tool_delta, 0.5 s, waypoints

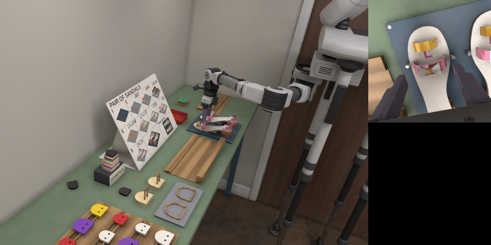R 188 682 1365, 0 100 -2, 38 2 93, 65. Base. Camera 761, 5 47 88, 99 -11 0

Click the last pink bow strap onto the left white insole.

R457499418500500500500 B500500500
